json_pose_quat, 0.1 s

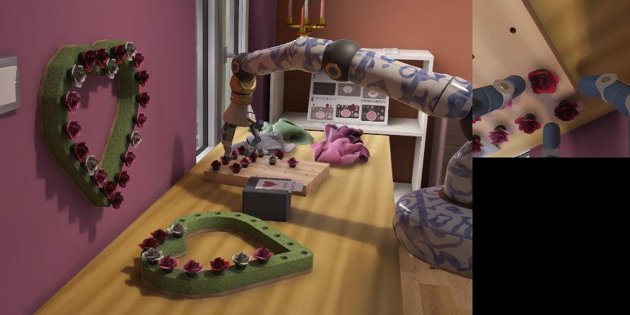R 661 -322 100, 12 -11 -99, 94 34 8, 55, tips 0 -35 147, 31 18 146, -30 18 146. Base. Camera 305 1253 529, 21 -94 -27, -97 -22 1
{"arm": {"position": [0.661, -0.322, 0.100], "rotation": [0.081, 0.574, 0.815, -0.010], "gripper": 0.055, "thumb": [0.000, -0.035, 0.147], "index": [0.031, 0.018, 0.146], "middle": [-0.030, 0.018, 0.146]}, "base": [0.000, 0.000, 0.000]}

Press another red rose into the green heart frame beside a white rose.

{"arm": {"position": [0.662, -0.334, 0.088], "rotation": [0.085, 0.581, 0.809, -0.009], "thumb": [0.000, -0.036, 0.146]}, "base": [0.000, 0.000, -0.001]}
